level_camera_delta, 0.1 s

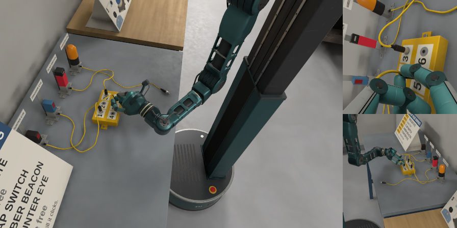R -130 779 633, -73 46 51, 35 89 -30, 16, tips 0 29 104, 9 5 154, -9 5 154. Base. Camera 856, 10 80 59, 99 -12 0

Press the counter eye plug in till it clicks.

R499498501500500499486t500501502i498499498m503499498 B500500500
